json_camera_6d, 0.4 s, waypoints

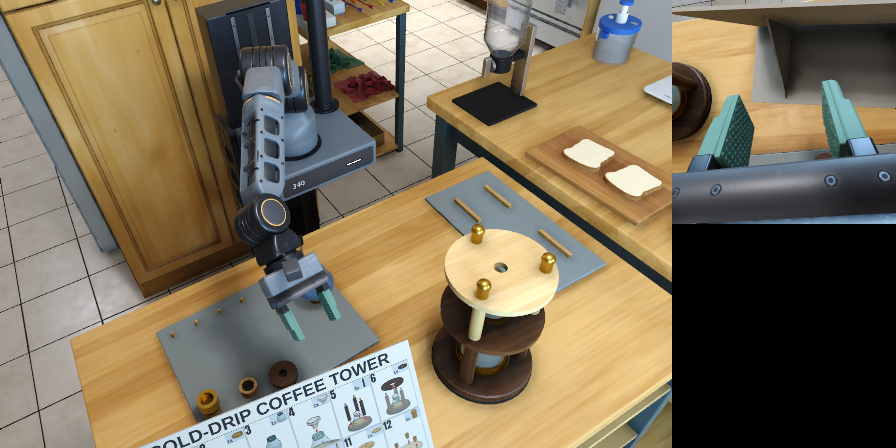R -34 160 866, 46 89 -4, -83 42 -36, 58. Base. Camera 1837, -7 -72 -69
{"arm": {"position": [-0.034, 0.160, 0.866], "rotation": [0.301, -0.195, -0.933, -0.835, 0.419, -0.357], "gripper": 0.058}, "base": [0.000, 0.000, 0.000]}

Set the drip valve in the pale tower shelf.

{"arm": {"position": [-0.170, 0.215, 0.900], "rotation": [0.290, -0.137, -0.947, -0.862, 0.393, -0.320], "gripper": 0.058}, "base": [0.000, 0.000, 0.000]}
